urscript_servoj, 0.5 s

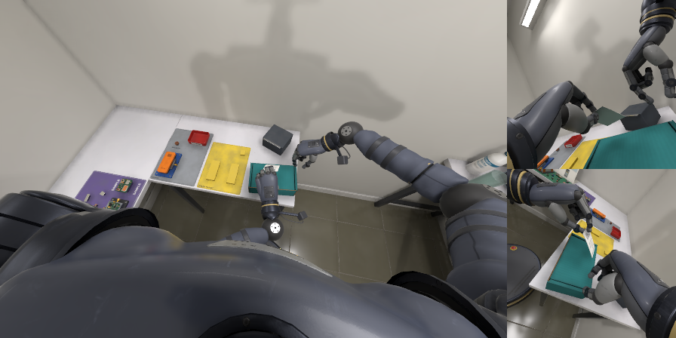R joints 56 37 -79 80 104 -57 -59, 487 -104 150, -14 4 -99, 2 100 4, 10, tips 15 29 124, 15 64 126, 6 44 74, -10 40 66, -22 39 60. L joints -10 2 -53 91 -103 -71 104, 422 15 177, 82 17 -54, -50 -24 -83, 0, tips 16 -38 122, 17 -53 123, 7 -44 64, -10 -42 57, -22 -41 51. Torso joints 877. Base. Head 12 62. Camera 113 13 767, 45 10 -89, 21 -98 0
servoj([0.9719, 0.6493, -1.3834, 1.3985, 1.8180, -0.9905, -1.0354]) # right
rq_move(229) # right
set_thumb([0.015, 0.029, 0.124]) # right
set_index([0.015, 0.064, 0.126]) # right
set_middle([0.006, 0.044, 0.074]) # right
set_ring([-0.010, 0.040, 0.066]) # right
set_little([-0.022, 0.039, 0.060]) # right
servoj([-0.1665, 0.0322, -0.9337, 1.5874, -1.7967, -1.2369, 1.8189]) # left
rq_move(255) # left
set_thumb([0.016, -0.038, 0.122]) # left
set_index([0.017, -0.053, 0.123]) # left
set_middle([0.007, -0.044, 0.064]) # left
set_ring([-0.010, -0.042, 0.057]) # left
set_little([-0.022, -0.041, 0.051]) # left
set_torso([0.877])
set_base([0.000, 0.000, 0.0000])
set_head([0.2138, 1.0892])

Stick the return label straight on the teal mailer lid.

servoj([0.9897, 0.5795, -1.3952, 1.3094, 1.8271, -1.0540, -1.0795]) # right
set_thumb([0.015, 0.028, 0.124]) # right
set_index([0.014, 0.065, 0.125]) # right
set_little([-0.021, 0.039, 0.060]) # right
servoj([-0.0965, -0.0210, -0.9919, 1.4619, -1.7796, -1.3365, 1.8557]) # left
rq_move(229) # left
set_thumb([0.015, -0.028, 0.125]) # left
set_index([0.015, -0.062, 0.125]) # left
set_middle([0.006, -0.044, 0.074]) # left
set_ring([-0.010, -0.040, 0.066]) # left
set_little([-0.021, -0.039, 0.059]) # left
set_base([0.000, 0.000, -0.0004])
